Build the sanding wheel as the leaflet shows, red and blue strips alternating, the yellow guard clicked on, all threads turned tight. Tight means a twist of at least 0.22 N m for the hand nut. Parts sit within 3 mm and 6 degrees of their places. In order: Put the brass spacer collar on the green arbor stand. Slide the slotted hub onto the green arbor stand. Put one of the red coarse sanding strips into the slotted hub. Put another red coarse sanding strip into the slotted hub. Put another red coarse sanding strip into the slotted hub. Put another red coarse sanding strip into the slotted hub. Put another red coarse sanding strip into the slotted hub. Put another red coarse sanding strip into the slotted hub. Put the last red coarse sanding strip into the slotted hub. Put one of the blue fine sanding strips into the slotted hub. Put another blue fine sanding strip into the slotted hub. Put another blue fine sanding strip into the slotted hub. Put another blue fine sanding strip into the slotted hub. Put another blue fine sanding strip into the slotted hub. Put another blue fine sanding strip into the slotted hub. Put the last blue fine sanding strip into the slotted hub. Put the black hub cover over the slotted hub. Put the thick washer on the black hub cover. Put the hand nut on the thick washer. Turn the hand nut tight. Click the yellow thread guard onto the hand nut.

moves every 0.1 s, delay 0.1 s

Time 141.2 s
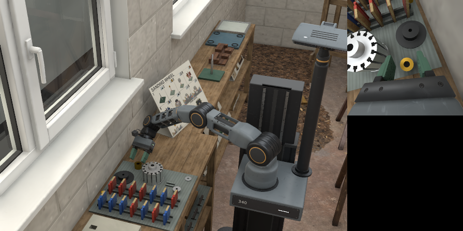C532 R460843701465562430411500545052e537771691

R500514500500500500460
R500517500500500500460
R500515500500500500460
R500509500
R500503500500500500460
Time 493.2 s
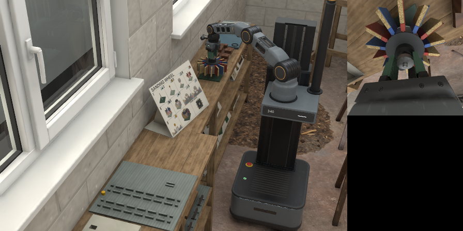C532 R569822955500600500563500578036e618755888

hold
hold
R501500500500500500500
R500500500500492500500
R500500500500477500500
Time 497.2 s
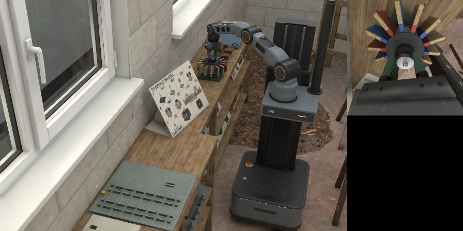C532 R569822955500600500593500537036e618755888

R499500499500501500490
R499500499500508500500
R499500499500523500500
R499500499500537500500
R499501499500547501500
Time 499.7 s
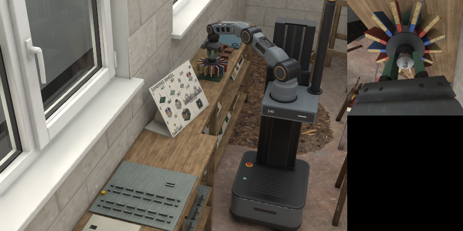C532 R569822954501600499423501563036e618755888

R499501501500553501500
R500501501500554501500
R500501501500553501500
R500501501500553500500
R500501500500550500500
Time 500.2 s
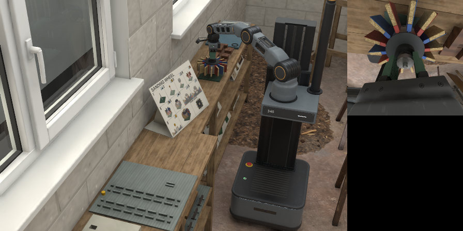C532 R569822955500600499511501599036e618755888

R500501500500545500500
R500501500500531500500
R500501500500514500500
hold
hold
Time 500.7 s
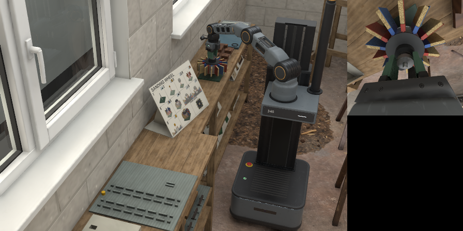C532 R569822955500600499562500578036e618755888

R499501499500500500510
R499501499500500500508
hold
hold
R500499500500497500500
R501499500501484500500
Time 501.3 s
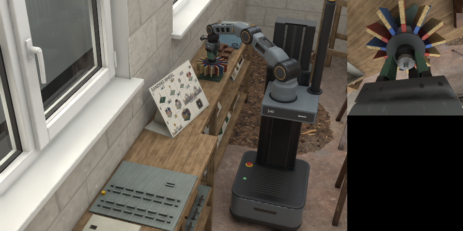C532 R569823955500600499562500578044e618755888

R501500501501469500500
R501500501500457500500
R500500500500450500500
R500500500500447500500
R500499500500447500500
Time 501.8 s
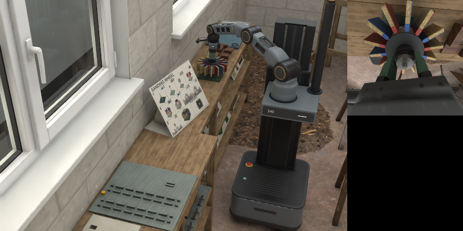C532 R569822955500600500497500600044e618755888

R500500500500447500500
R500500500500446500500
R500500500501446500500
R500500500501446500500
R500500499501446499500
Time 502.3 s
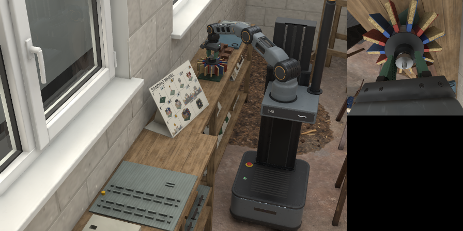C532 R569822955500600500415500552044e618755888

R500500499500446499500
R500500500500447500500
R500500500500447500500
R500500500500447500500
R500500500500446499500
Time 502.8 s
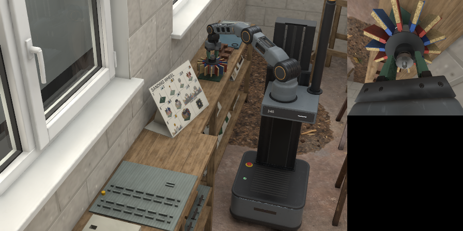C532 R569822955500600500410500456044e618755888

R501500500501447499500
R500499500501447500500
R500499500500446500500
R500500500500446500500
R500501500500446500500
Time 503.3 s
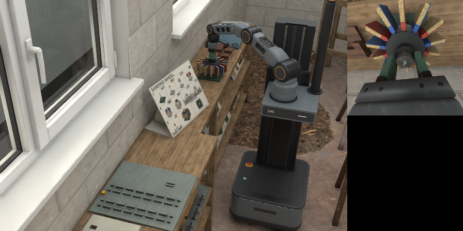C532 R569822955500600500488500401044e618755888

R500500500500446500500
R500500500501446500500
R500499500501447500500
R500499499501446499500
R500500500500446499500
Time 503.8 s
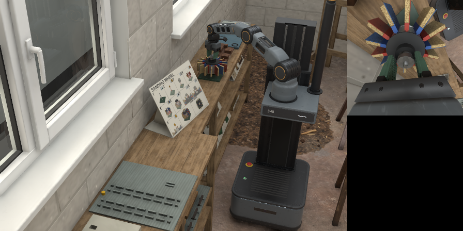C532 R569822955500600500577500436044e618755888

R500500500500447500500
R500500500500448500500
R500500500500453500500
R500500500500461500460
R500500500500477500460
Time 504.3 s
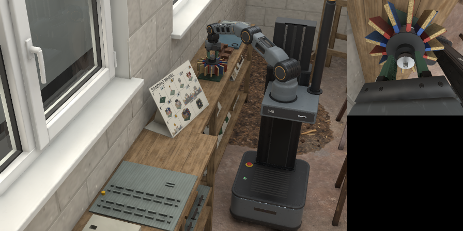C532 R569822955500600499597500524044e618755888

R500500500501492500460
R500500500
R500499500500500500460
R499499499500500500463
R499499499500503500500
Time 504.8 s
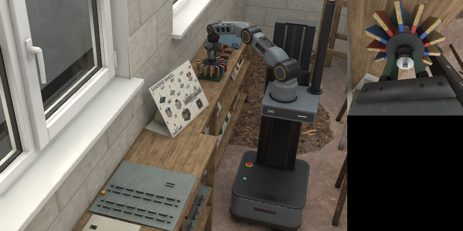C532 R569822955501600500593499537036e618755888

R499499499499516500500
R499499499499531501500
R499500499500543501500
R499500499500551501500
R498500499499554501500
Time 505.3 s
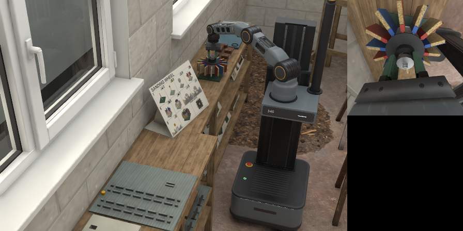C532 R569822955501600500599499489036e618755888

R498500499499555501500
R498500499500554501500
R498500499500554501500
R498500499500555501500
R497500500500554501500
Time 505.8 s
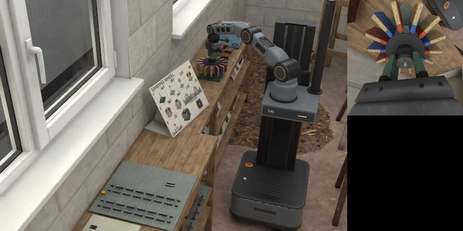C532 R570823955501600500544499410036e618755888

R497500500500554501500
R497500500500555501500
R497500500500555501500
R497500500501554501500
R498500501501555501500
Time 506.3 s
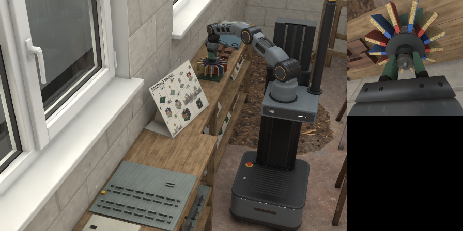C532 R570823955501600499448500414036e618755888

R498500501501555501500
R498500501501555501500
R498500501501555501500
R498500501501554501500
R498500501500555501500
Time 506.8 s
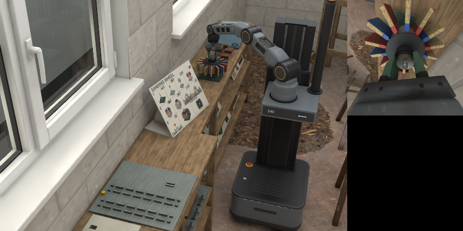C532 R569823954501600499400501497036e618755888

R499500501500555501500
R499500501500555501500
R499500501500554501500
R499500501500554501500
R499500501500554501500
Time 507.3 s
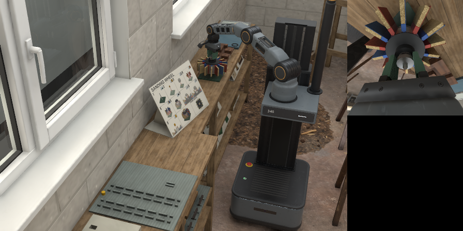C532 R569823955501600499444501583036e618755888

R500500501500554501500
R500500501500554501500
R500500500500553500500
R500500500500547500500
R500500500500539500500
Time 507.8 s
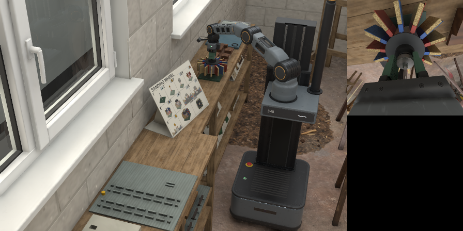C532 R569823955500600499538500592036e618755888

R500500500500523500500
hold
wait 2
R499500499500500500510
R499500499500500500508
hold
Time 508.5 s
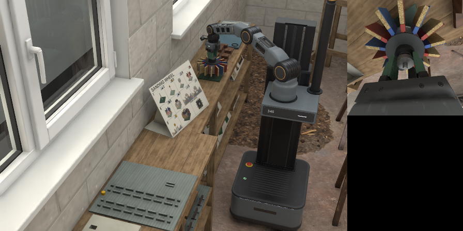C532 R569823955500600500562500578036e618755888

hold
R500500500
hold
R501500500500492500500
R501500500500477500500
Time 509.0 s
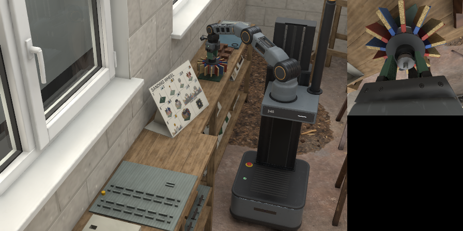C532 R569823955500600500561500579044e618755888

R500499501500463500500
R500500500500453500500
R500500500501447500500
R500499500501446500500
R500500500500446500500
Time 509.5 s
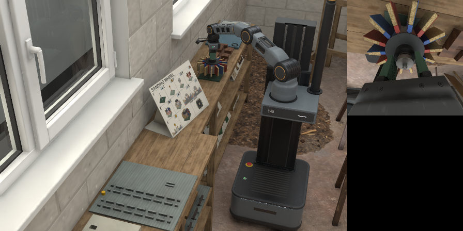C532 R569823955500600500487500599044e618755888

R500500500500446500500
R500500500500446500500
R500500500500446500500
R500501500500446499500
R500500500501447500500
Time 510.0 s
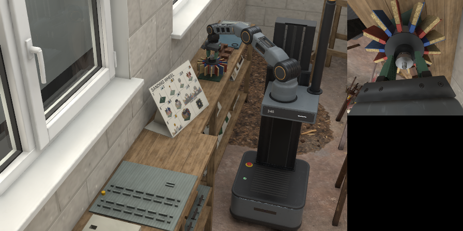C532 R569823955500600499410500543044e618755888

R500499499501447500500
R501499500500446500500
R500500500500446499500
R500500500500447499500
R500500499500446500500
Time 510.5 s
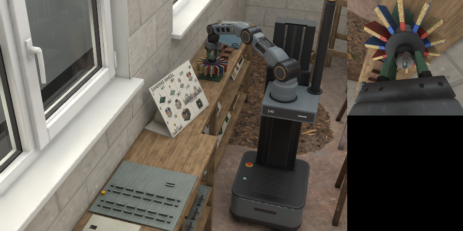C532 R569823955500600500415500447044e618755888

R500500500500446500500
R500500500501447500500
R500500500501447500500
R500499500500446500500
R500500500500446500500
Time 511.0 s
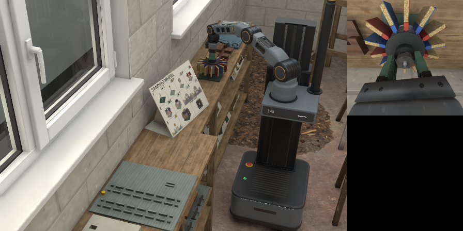C532 R569823955500600500498500400044e618755888

R500500500500446500500
R500500500501446500500
R500500500501447500500
R500500500501446499500
R500499500500446499500
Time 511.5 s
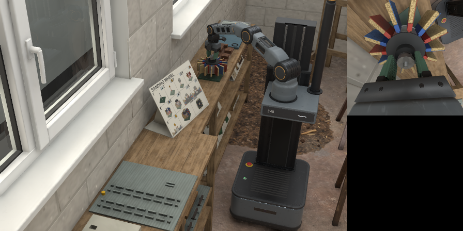C532 R569823955500600500583500444044e618755888

R500500499500446500500
R500500500500450500500
R500500500500457500500
R500500500500469500460
R500500500501485500460
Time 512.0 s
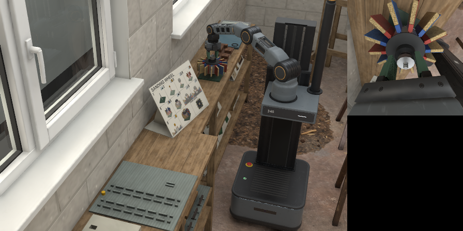C532 R569823955500600499595500530044e618756888

R500499500500497500460
R500500500500500500500
R500500500500500500460
hold
R499500500500509500500
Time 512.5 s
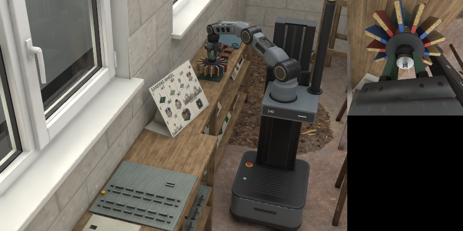C532 R569823955500600500593500537036e618755888

R499500499500524500500
R499500499500538500500
R499500499500547501500
R499500499500552501500
R498500499500555501500
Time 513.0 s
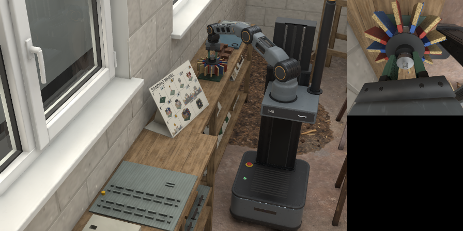C532 R569823955501600500598499479036e618755888

R498500499500555501500
R498500499500555501500
R498500499500555501500
R498500500500554501500
R497500500500554501500
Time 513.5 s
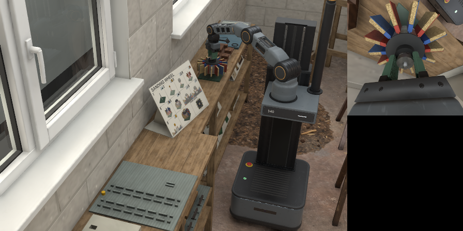C532 R570823955501600500534499406036e618755888

R497500500500554501500
R497501500500555502500
R497501500500555502500
R498501501500555501500
R498500501500555501500
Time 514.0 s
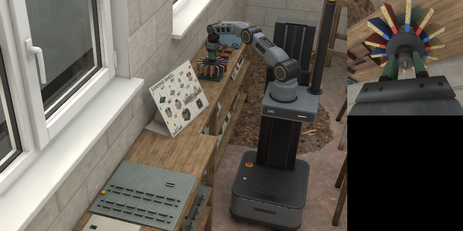C532 R570823955501600500440500420036e618755888

R498501501500555501500
R498501501500555501500
R498501501500555501500
R498501501500554501500
R499501501500555501500
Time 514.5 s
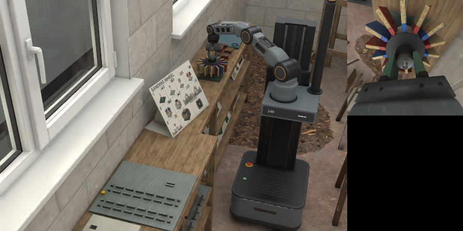C532 R569823954501600499400501507036e618755888

R499501501500555501500
R499501501500555501500
R499501501500554501500
R499501501500553501500
R500501501500554501500
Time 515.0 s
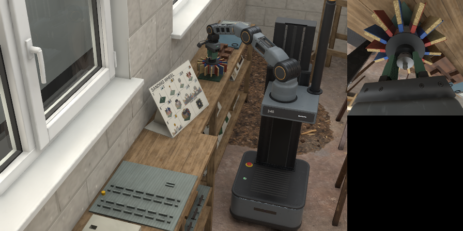C532 R569823955501600499453501588036e618756888

R500501501500554501500
R500501501500554501500
R500501500500551500500
R500501500500543500500
R500501500500531500500
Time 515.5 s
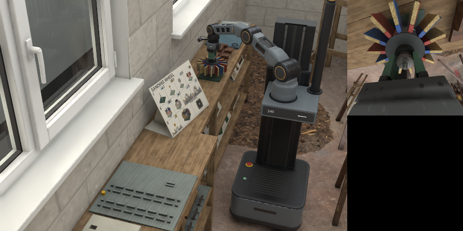C532 R569823955500600499546500589036e618755888

R500501500500514500500
R500501500500504500500
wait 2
R499501500500499500510
R499501499500499500508
hold
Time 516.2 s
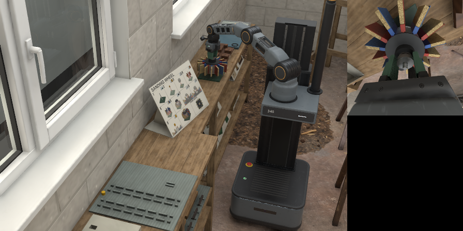C532 R569823955500600500562500578036e618756888

hold
hold
hold
R500499501500492500500
R501499501500479500500
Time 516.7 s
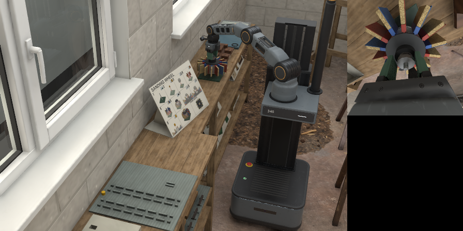C532 R569823955500600500561500579044e618755888

R501500500500466500500
R500500500501456500500
R500500500501451500500
R500499500500450500500
R500499500500450500500
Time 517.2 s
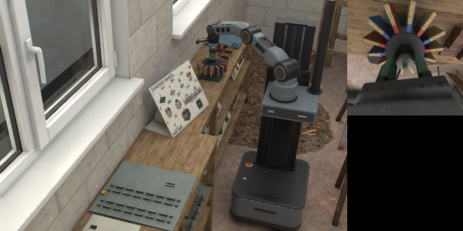C532 R569823955500600500492500600044e618755888

R500500500500450500500
R500500500500450500500
R500500500500450500500
R500500500501450500500
R500500500501450500500
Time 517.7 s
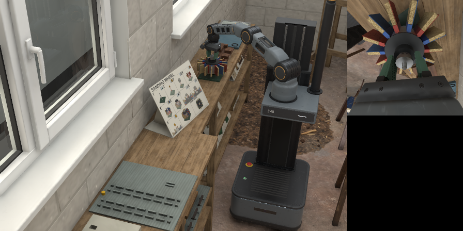C532 R569823955500600499415500553044e618755888

R500500500500450499500
R500500500500450499500
R500500499500450500500
R500499499501450500500
R500500500501453500500
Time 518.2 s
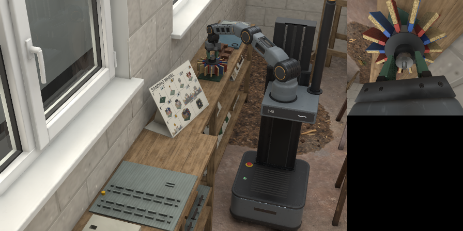C532 R569823955500600500407500463044e618755888

R500500500500460500500
R500500500500471500460
R500500500500487500460
R500500500500497500460
hold
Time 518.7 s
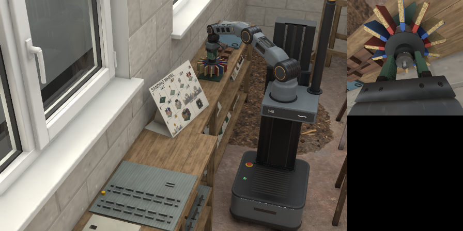C532 R569823955500600500438500422044e618755888

hold
R500500499500500500463
hold
hold
R500500500500508500500
R500500499500522500500
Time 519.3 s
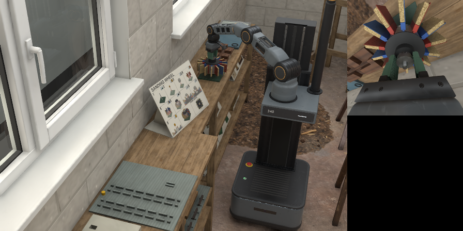C532 R569823955500600500437500422036e618755888

R500500499500536500500
R500500499499546500500
R499500499499551500500
R499500499499551500500
R499500499499552500500
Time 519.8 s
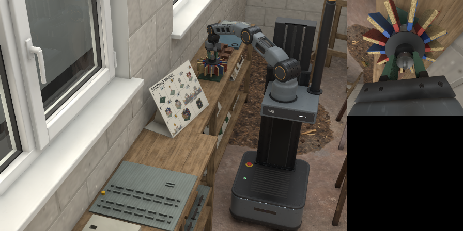C532 R569823955500600500401500487036e618755888

R499500499499552501500
R498500499500552501500
R498500499500552501500
R498500499500549501500
R497500499500542501500
